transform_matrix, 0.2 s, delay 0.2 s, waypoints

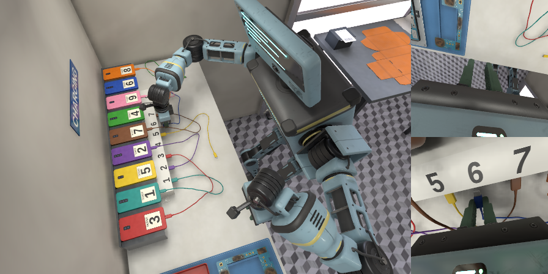R 554 -209 891, 0 1 -100, -1 -100 -1, 15. L 370 343 1092, 1 2 -100, -2 -100 -2, 23. Base. Camera 566 494 1857, -15 -51 -85, -96 29 0
right matrix: 1.000 -0.009 -0.002 0.554 -0.009 -1.000 0.012 -0.209 -0.002 -0.012 -1.000 0.891; gripper: 0.015
left matrix: 1.000 -0.023 0.010 0.370 -0.023 -1.000 0.016 0.343 0.010 -0.016 -1.000 1.092; gripper: 0.023
base: 0.000 0.000 0.000

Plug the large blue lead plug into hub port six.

right matrix: 1.000 -0.024 0.005 0.555 -0.024 -1.000 0.012 -0.211 0.004 -0.013 -1.000 0.890; gripper: 0.000
left matrix: 0.999 -0.024 0.021 0.371 -0.024 -1.000 0.019 0.343 0.020 -0.020 -1.000 1.092
